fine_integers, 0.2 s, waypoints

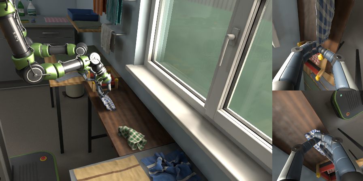R 543 -106 139, 0 1 -100, -86 50 0, 0, tips 0 0 143, 12 -1 144, -12 8 147. L 538 92 150, 62 -1 -78, -78 0 -62, 0, tips 0 3 144, 12 -3 146, -12 -4 146. Base. Camera 183 -1211 822, 41 77 -48, 90 -42 10
54350,-10620,13949,-15612,27177,65,0,0,-1,14308,1152,-101,14391,-1151,845,14739,53813,9229,14963,-18315,18427,-6450,0,0,345,14432,1152,-310,14612,-1151,-365,14619,0,0,0

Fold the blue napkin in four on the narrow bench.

48762,-10790,11449,-15738,27228,26,17,0,2660,12369,1151,-2010,13221,-1151,-1965,13194,48890,9303,12463,-18466,18614,-6162,23,0,-2556,12421,1152,2111,13155,-1151,2095,13200,64,-40,0
